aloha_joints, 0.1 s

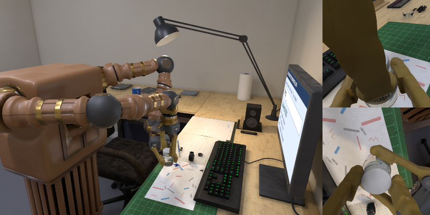R joints 94 -16 80 66 97 81 21, 419 162 898, 0 0 -100, -86 51 0, 38. L joints 108 37 11 127 119 -59 -30, 424 156 855, 67 -67 -32, -70 -71 0, 41. Torso joints 371. Camera 695 -581 1350, -36 87 -33, 93 38 0
[1.893, 0.647, 0.195, 2.211, 2.084, -1.033, -0.526, 0.41, 1.635, -0.272, 1.398, 1.147, 1.693, 1.420, 0.374, 0.38, 0.371]

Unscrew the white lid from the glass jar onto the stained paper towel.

[1.893, 0.647, 0.193, 2.213, 2.084, -1.035, -0.533, 0.30, 1.623, -0.271, 1.413, 1.142, 1.676, 1.435, -0.248, 0.26, 0.371]
